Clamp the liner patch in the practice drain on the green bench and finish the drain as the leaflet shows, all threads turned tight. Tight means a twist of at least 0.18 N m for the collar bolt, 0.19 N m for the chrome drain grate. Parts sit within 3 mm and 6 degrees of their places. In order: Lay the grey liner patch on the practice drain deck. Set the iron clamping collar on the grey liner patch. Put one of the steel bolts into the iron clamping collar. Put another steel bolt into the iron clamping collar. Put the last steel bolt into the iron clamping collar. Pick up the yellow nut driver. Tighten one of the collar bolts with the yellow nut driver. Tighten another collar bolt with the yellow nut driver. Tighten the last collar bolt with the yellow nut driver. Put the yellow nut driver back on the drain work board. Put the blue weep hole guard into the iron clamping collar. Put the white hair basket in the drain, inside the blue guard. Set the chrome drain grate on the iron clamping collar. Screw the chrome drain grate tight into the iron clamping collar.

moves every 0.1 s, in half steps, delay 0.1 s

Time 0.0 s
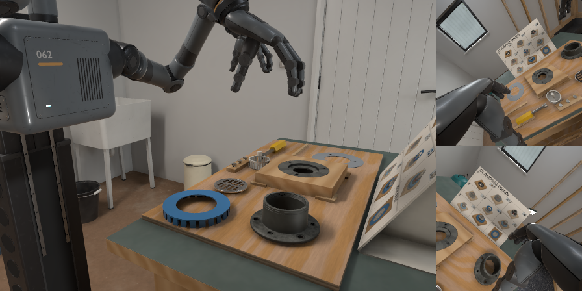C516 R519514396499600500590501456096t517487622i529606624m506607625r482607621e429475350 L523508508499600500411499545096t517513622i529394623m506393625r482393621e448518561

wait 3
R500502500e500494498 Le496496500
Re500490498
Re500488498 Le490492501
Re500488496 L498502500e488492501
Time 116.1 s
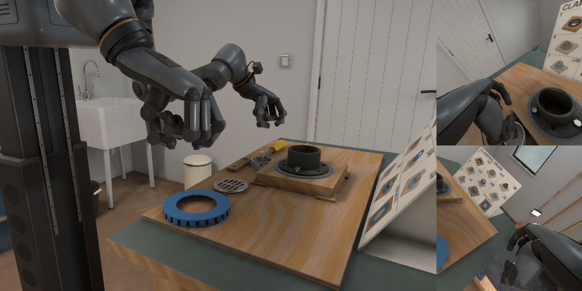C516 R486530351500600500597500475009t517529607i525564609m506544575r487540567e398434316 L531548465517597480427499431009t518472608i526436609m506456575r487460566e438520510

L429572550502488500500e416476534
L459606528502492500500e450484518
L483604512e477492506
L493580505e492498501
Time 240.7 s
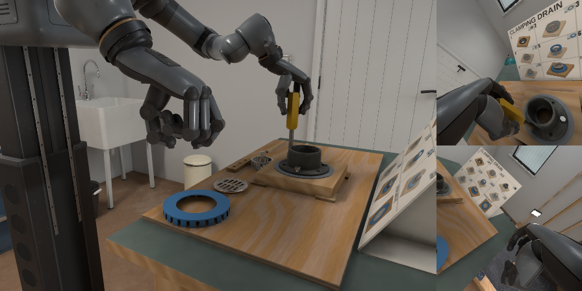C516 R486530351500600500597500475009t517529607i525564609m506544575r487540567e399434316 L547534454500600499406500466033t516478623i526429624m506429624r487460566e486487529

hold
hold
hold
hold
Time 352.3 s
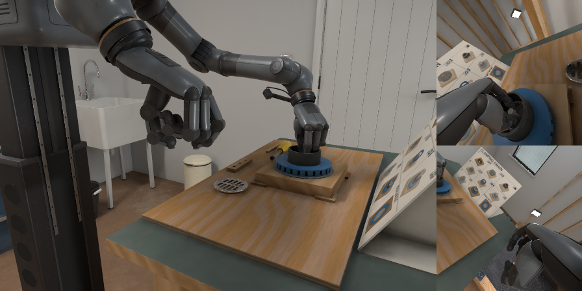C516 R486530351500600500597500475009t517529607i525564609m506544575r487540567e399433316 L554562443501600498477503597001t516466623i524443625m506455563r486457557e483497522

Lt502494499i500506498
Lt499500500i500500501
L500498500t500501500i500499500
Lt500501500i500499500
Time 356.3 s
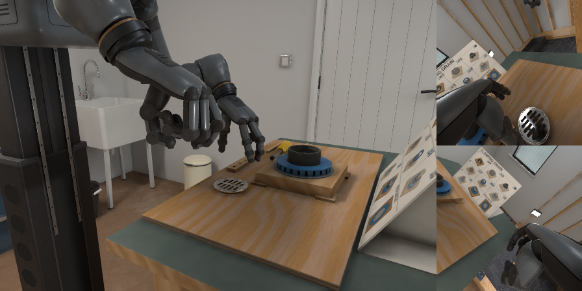C516 R486530351500600500597500475009t517529607i525564609m506544575r487540567e399434316 L506559429502600498432503573095t516509623i529397625m506397625r487460567e445514525

L498520500
hold
hold
hold
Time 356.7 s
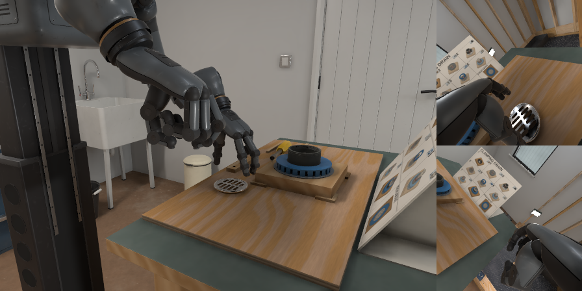C516 R486530351500600500597500475009t517529607i525564609m506544575r487540567e399434316 L505564429502600498431503573095t516509623i529397625m506397625r487460567e444514524

hold
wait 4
L502500500
hold
hold
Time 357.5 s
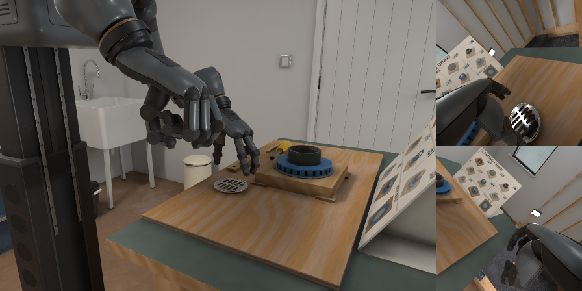C516 R486530351500600500597500475009t517529607i525564609m506544575r487540567e399434316 L505564429502600498431503573095t516509623i529397625m506397625r487460567e444514524

hold
L496522500
L492542499
L492548501
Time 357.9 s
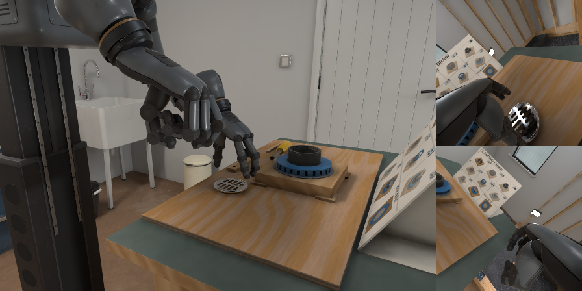C516 R486530351500600500597500475009t517529607i525564609m506544575r487540567e399434316 L504567429502600498431503573095t516509623i529397624m506397625r487460567e444514524

L496540500
L498530500
L500520500
L500512500
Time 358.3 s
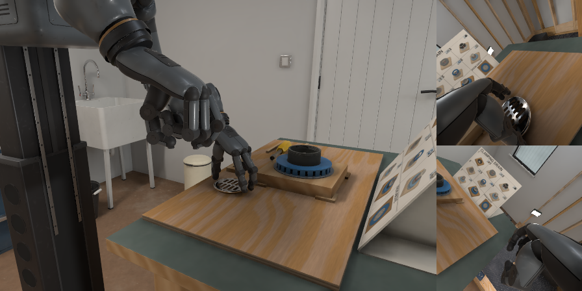C516 R486530351500600500597500475009t517529607i525564609m506544575r487540567e399434316 L504575429502600498431503573095t516509623i529397624m506397625r487460567e442515523

hold
hold
L500502500t501500500
L500504500
hold
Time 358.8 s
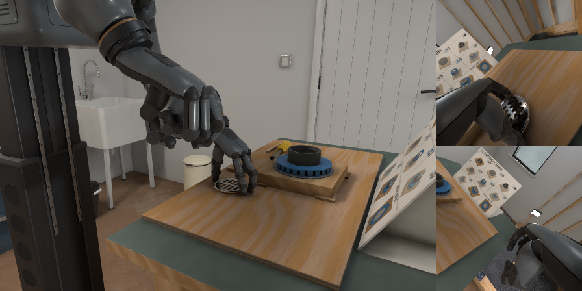C516 R486530351500600500597500475009t517529607i525564609m506544575r487540567e399434316 L504576429502600498431503573096t517510623i529397624m506397625r487460567e442515522

hold
Lt500494501i500503500m500502500
L500502502500500500500t500492501i499506500m500504500
Lm500504500
Lt500493501i500505500m500504500
Lt500493501i500505500m500504500
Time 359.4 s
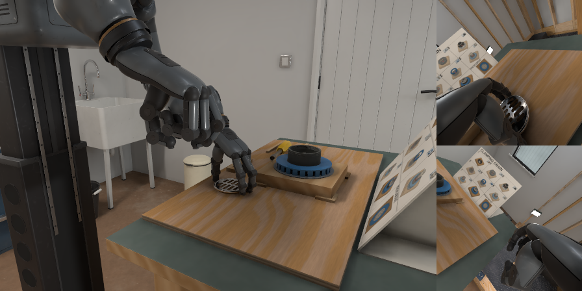C516 R486530351500600500597500475009t517529607i525564609m506544575r487540567e399434316 L503576429501600499431502573087t516506623i528403625m506401625r487460567e442515522

Li499505500m500504500
Lt501493501i500505500m500505500
Li500501500m500505500
Lt501498501m500505500
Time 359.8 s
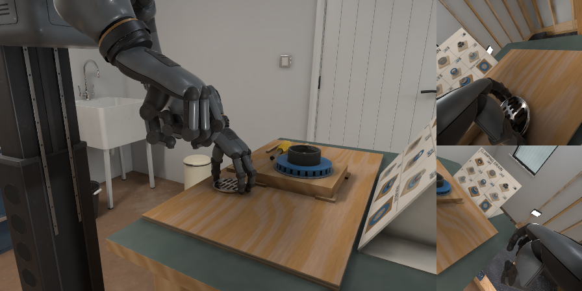C516 R486530351500600500597500475009t517529607i525564609m506544575r487540567e399434316 L503576429501600499431502573081t516505623i528408625m506406625r487460567e442515522

Lm500505500
Lt501493501i500503500m500501500
Lt500486502i500506501m500503500r500500498
Lt501479502i499509501m500506500r500500497
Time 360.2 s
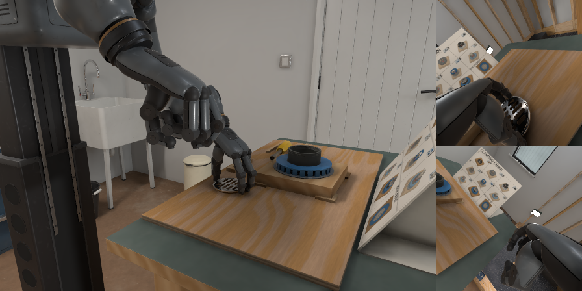C516 R486530351500600500597500475009t517529607i525564609m506544575r487540567e399434316 L504576429501600499432502573081t517506623i528408625m506408625r487460567e442515522

hold
Lr500500497
Lr500500497
Lm500506499
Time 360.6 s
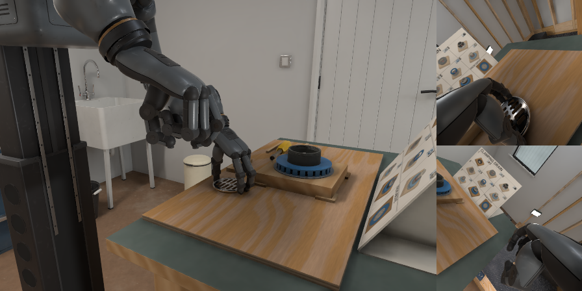C516 R486530351500600500597500475009t517529607i525564609m506544575r487540567e399434316 L503576429501600499432502573078t516504624i528409625m506409625r487460562e442515522

Lr500500497
hold
hold
L502490500r500499498
L502470500
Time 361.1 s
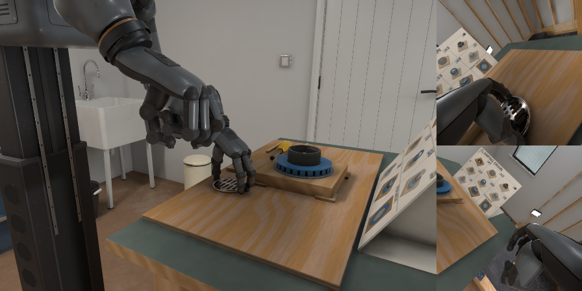C516 R486530351500600500597500475009t517529607i525564609m506544575r487540567e399434316 L503575429501600499432502573078t516503624i528409625m506408624r487459559e442515523

L506438503500494500500
L512410505500488500500t501482501m500507500r500499498
L525398508500478500500
L543400514500464500500
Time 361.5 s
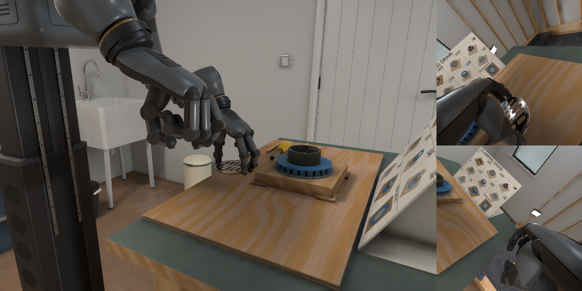C516 R486530351500600500597500475009t517529607i525564609m506544575r487540567e399434316 L506561429501600499427502568078t516503624i528408625m506408625r487458557e443515523

L574428521498440500500
L600464527500418500500e515528421
L614486531500408502500e529526404
L617496533500404500500e544520396
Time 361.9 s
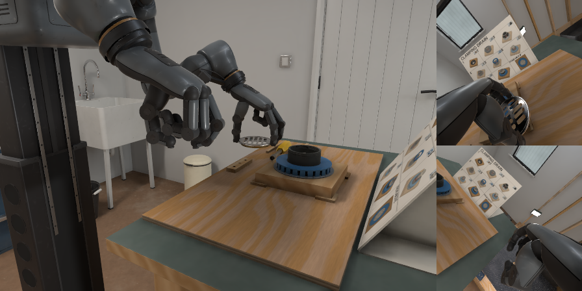C516 R486530351500600500597500475009t517529607i525564609m506544575r487540567e399434316 L523548434502600499404502527078t516502624i528408625m506408625r487458556e445519513

L613502533500404500500e563506403
L608502528500410500500e585488424
L590504522500426500500e589476452
L565508518502446498500e567478468
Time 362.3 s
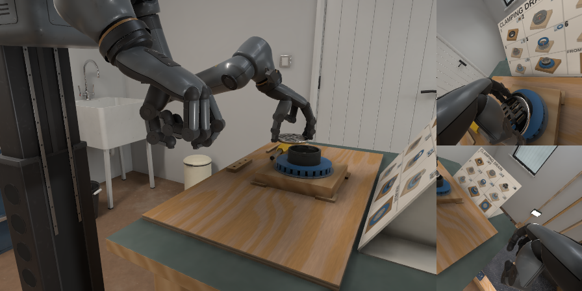C516 R486530351500600500597500475009t517529607i525564609m506544575r487540567e399434316 L546549441501600500408501462078t516502624i528408625m506408625r487458556e458520494

L535506511502470498500
hold
hold
L498498500
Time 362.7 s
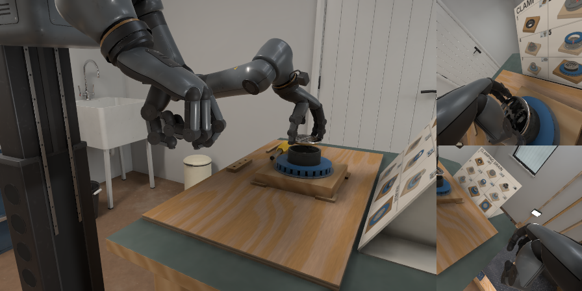C516 R486530351500600500597500475009t517529607i525564609m506544575r487540567e399434316 L553550443501600501417502445078t516502624i528408625m506408625r487458556e467517489

hold
hold
hold
hold
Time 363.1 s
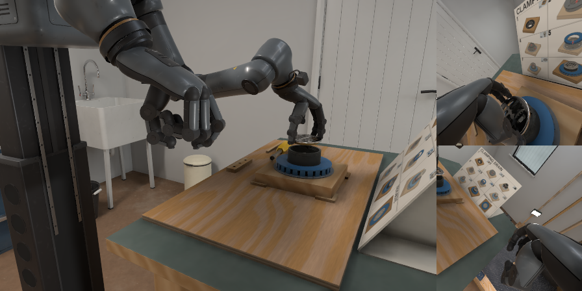C516 R486530351500600500597500475009t517529607i525564609m506544575r487540567e399434316 L553550443501600501416502445078t516502624i528408625m506408625r487458556e467517489

hold
hold
hold
L502510502
L504520504
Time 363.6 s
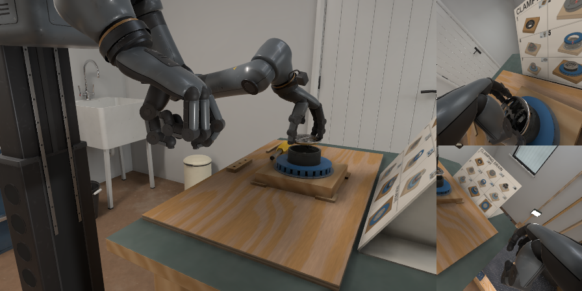C516 R486530351500600500597500475009t517529607i525564609m506544575r487540567e399434316 L553550443502600502416502445078t516502624i528408625m506408625r487458556e467517489

L504522504
L502518502
L500516500
L500514500
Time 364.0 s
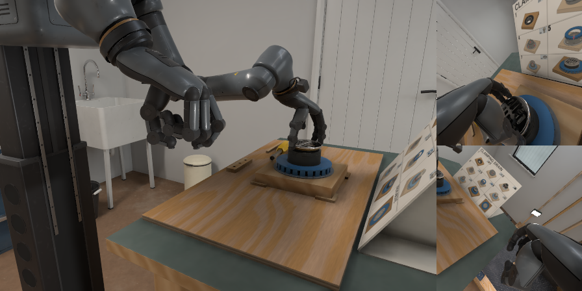C516 R486530351500600500597500475009t517529607i525564609m506544575r487540567e399434316 L553554444501600501416502445078t516502624i528408625m506408625r487458556e466517489

hold
hold
L500506500500500500500
hold
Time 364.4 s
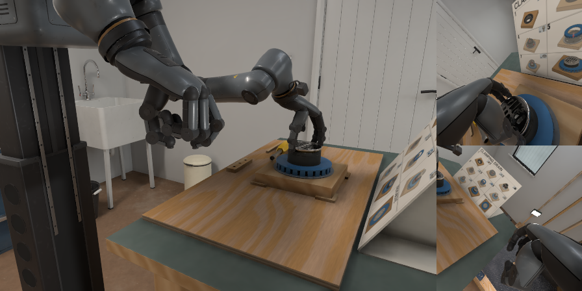C516 R486530351500600500597500475009t517529607i525564609m506544575r487540567e399434316 L553555443502600502416503445078t516502624i528408625m506408625r487458556e466517489

L500506500498502500500t501480501i499511500m500510500r500499500
L500506500500512502500t502468500i499517500m500516499r500499501
L500504500500528502500t503464498i499519499m500518498
L500504500500562502500t503463498
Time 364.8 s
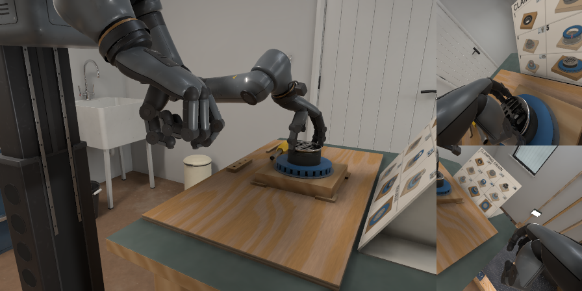C516 R486530351500600500597500475009t517529607i525564609m506544575r487540567e399434316 L553555443502600502413503450077t516502624i528409625m506408625r486457557e465518492

L500504500500594500500r500500499e495488602
L500504502502612500500
L498502500500616500500
L500498500500616500500
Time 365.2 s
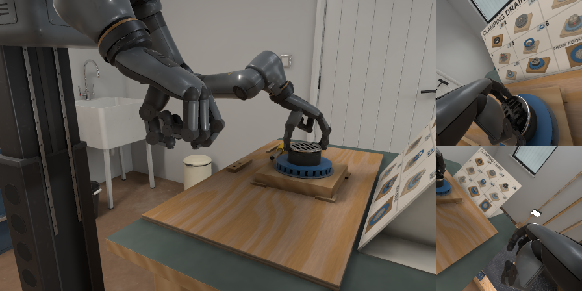C516 R486530351500600500597500475009t517529607i525564609m506544575r487540567e399434316 L553556443502600501401502516076t517502624i528409624m506409625r486457556e466513513

L498498500500616500500
L496498502500608500500
L496500502500604500500
L498500502500600500500
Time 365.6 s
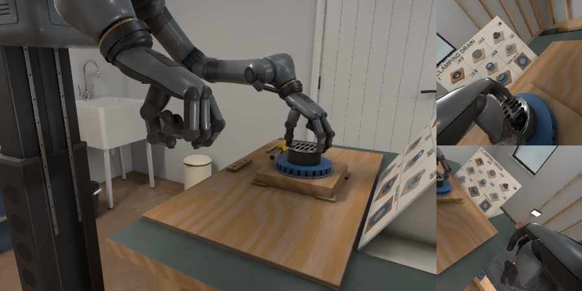C516 R486530351500600500597500475009t517529607i525564609m506544575r487540567e399434316 L553556443501600500436501577076t516501624i528408624m506408625r486457556e476501525

L498498504498600502500
L498498502500604502500
L498498500500610500500
L500496500498612500500
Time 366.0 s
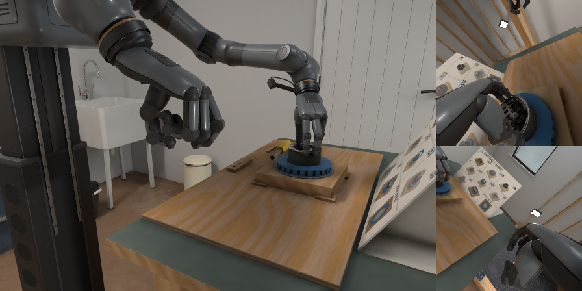C516 R486530351500600500597500475009t517529607i525564609m506544575r487540567e399434316 L553556443500600499514501599076t516501624i528408624m506408625r486457556e494488517

L500496500500614502500
L500496500502612500500
L500496500502614500500
L500496498502612500500
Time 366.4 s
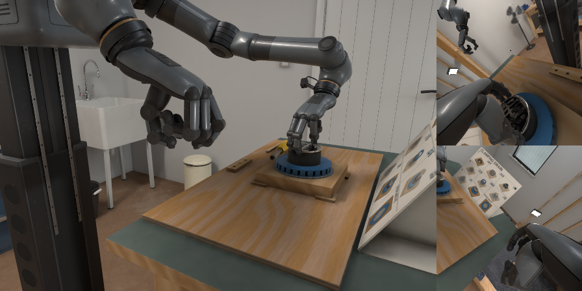C516 R486530351500600500597500475009t517529607i525564609m506544575r487540567e399434316 L553556443499600498576502565076t516501624i528408624m506408625r486457556e503484499

L500496498502614500500
L500496498502612498500
L500496498502612498500
L500496498502592498500
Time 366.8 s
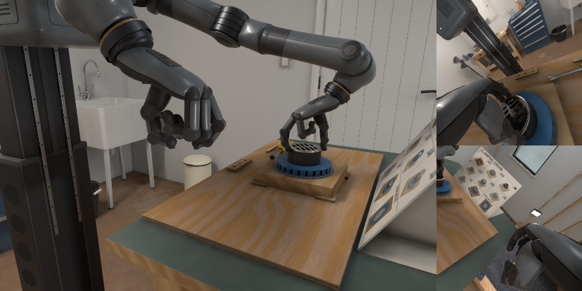C516 R486530351500600500597500475009t517529607i525564609m506544575r487540567e399434316 L553556443498600500597502477076t517501624i528408624m506408625r486457556e505478472

L500496498502548498500
L500496498502516498500
hold
Lt501465498i498520500
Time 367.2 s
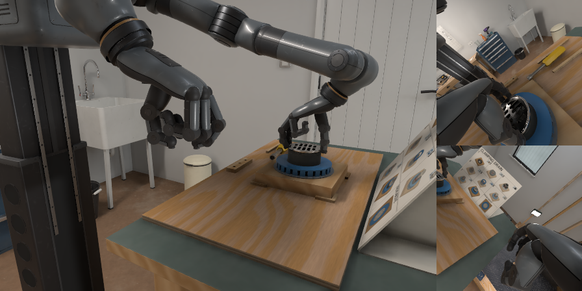C516 R486530351500600500597500475009t517529607i525564609m506544575r487540567e399434316 L553556443498600501585502447076t517501624i528408624m506408625r486457556e505478472

Lt501472500i499516501m500515499
Lt500489501i500506501m500506500
Lt500501500i500499500m500499500
L500498498500498500500t500501500m500499500
L500498498t500502500i500499500m500499500
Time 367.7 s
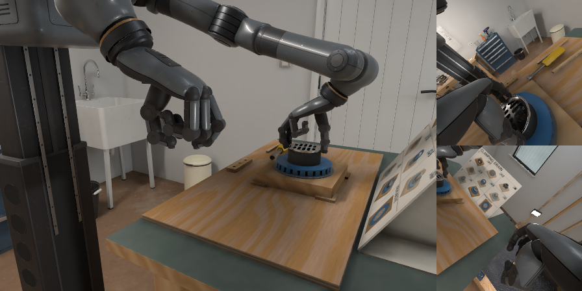C516 R486530351500600500597500475009t517529607i525564609m506544575r487540567e399434316 L553556443498600501585502448081t517503624i528406624m506406625r486457556e505478471

L500498500500494500500t500502500i500499500m500498500
L500500500500488500500t500505500i500495500m500494500r500500501
L500500500500476500500t500505499i501494500m500492499r500501505
L500500500500462500500t500503500i500496501m500494500r500503506
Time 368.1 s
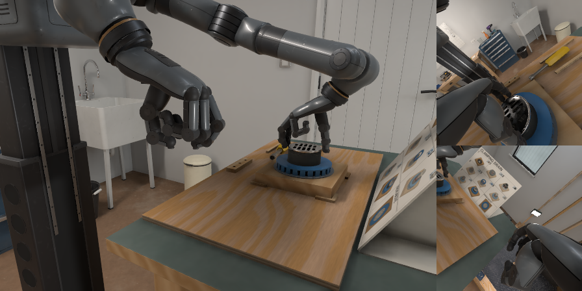C516 R486530351500600500597500475009t517529607i525564609m506544575r487540567e399434316 L553555443498600501588502453088t517507624i528402624m506402625r486457557e505478471

L500500502498432500500i500498501m500497500r500502507
L498500502498404500500i500499500r500501505e511504559
L500500504498388500500r500500504
L500500504498384502500
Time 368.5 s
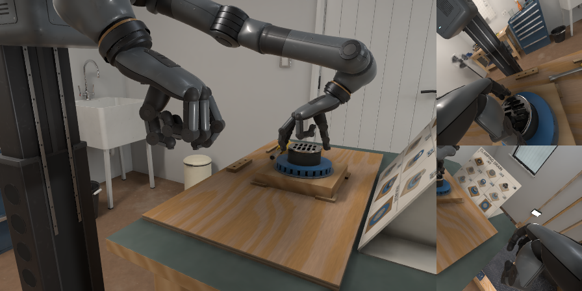C516 R486530350500600500597500475009t517529607i525564609m506544575r487540567e399434316 L553555443499600500600501508093t516509623i528400625m506397625r487460564e506478476

L499500506498384502500
L500498504498382500500r500500501e461536639
L498498502498384500500
L496500502498384500500
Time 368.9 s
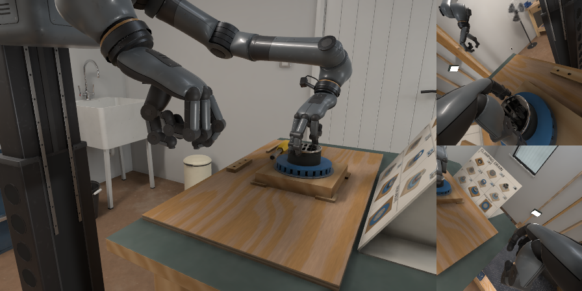C516 R486530351500600500597500475009t517529607i525564609m506544575r487540567e399434316 L554556443499600500550501587093t516509623i528400626m506397625r487460566e498487509

L496500500498386500500
L496500500496392500500e433526578
L498502500496396500500e427542552
L498500500498396498500
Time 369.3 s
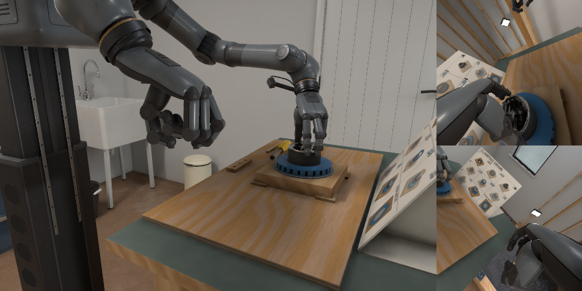C516 R486530351500600500597500475009t517529607i525564609m506544575r487540567e399434316 L553556444500600499481501598093t516509623i528400626m506397625r487460567e488490523

L498498498498398498500e426566497
L498498496498396498500
L500500498498392498500
L500498500500388498500
